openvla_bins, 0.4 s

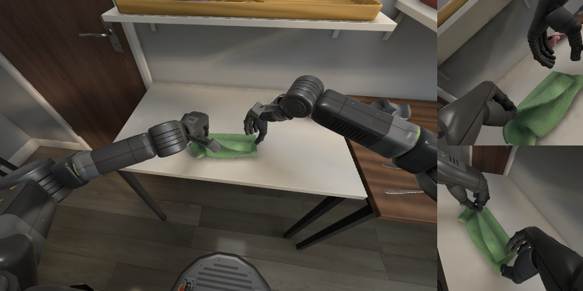R 115 -31 587, -8 72 69, -40 -65 64, 35, tips 15 22 124, 21 72 125, 4 72 125, -13 72 121, -27 75 109. L -49 -37 610, 11 36 93, -29 90 -32, 0, tips 14 -40 125, 20 -49 125, 4 -51 125, -13 -47 121, -27 -49 110. Base. Head 8 46. Camera 535, -1 -62 -78

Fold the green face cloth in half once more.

128 128 128 128 128 128 93 128 128 128 128 128 128 128 128 128 128 128 128 128 128 128 126 120 118 113 128 136 0 128 128 128 128 128 128 128 128 128 128 128 128 128 128 128 128 128 128 128 128
